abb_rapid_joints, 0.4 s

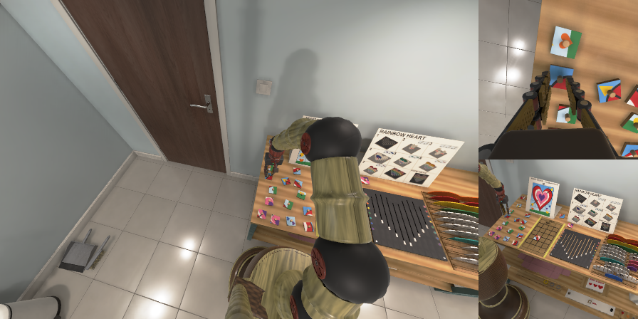R joints -23 25 33 88 0 34 0, 560 223 41, 0 0 -100, 38 -93 0, 27. Torso joints 255. Base. Camera 44 221 902, 52 20 -83, 36 -93 0
MoveAbsJ [-22.7,24.8,32.9,88.4,0.2,33.8,0.2], vmax, fine, tool0;
g_MoveTo 26.7;
Set_torso [254.5];
Set_base [0.0,0.0,0.0];

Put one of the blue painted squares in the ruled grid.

MoveAbsJ [-22.3,26.2,33.4,87.8,0.2,32.6,-0.2], vmax, fine, tool0;
g_MoveTo 0.0;
